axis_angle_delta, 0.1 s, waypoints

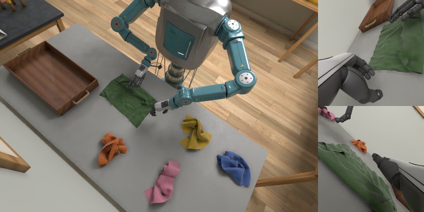R 428 -75 832, 40 2 -92, 92 4 40, 30, tips 56 104 75, 27 143 97, 5 153 102. L 525 177 888, -1 0 -100, -71 70 1, 40, tips 15 -20 124, 21 -74 125, 4 -75 126. Base. Camera 949 357 1792, -44 -20 -87, -60 79 12

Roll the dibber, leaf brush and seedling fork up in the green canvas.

right position: -1.1 1.7 -2.6; rotation: -0.01 -0.90 -0.44 3.9; gripper: 3.0; thumb: 0.1 0.0 0.0; index: 0.0 0.0 0.0; middle: 0.0 0.0 0.0
left position: -0.1 0.0 0.0; rotation: -0.09 0.97 0.23 0.3; gripper: 4.0; thumb: 0.0 0.0 0.0; index: 0.0 0.0 0.0; middle: 0.0 0.0 0.0
base: 0.0 -0.1 0.0
